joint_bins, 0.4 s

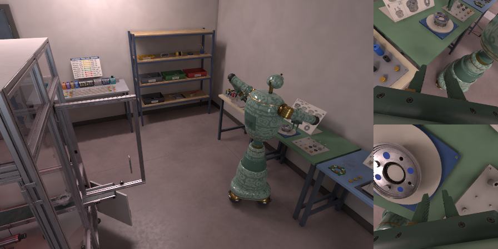R joints 74 20 -91 91 -139 99 -1, 443 -61 941, 0 0 -100, 68 -73 0, 28. L joints 47 128 -93 115 -28 65 -144, 184 463 1079, 38 -66 -65, -86 -51 0, 40. Torso joints 419. Base. Camera -1528 -1557 2198, 35 80 -49, 92 -40 0

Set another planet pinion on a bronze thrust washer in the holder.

135 177 119 145 147 106 52 81 128 128 128 128 128 128 128 93 128 128 128 128
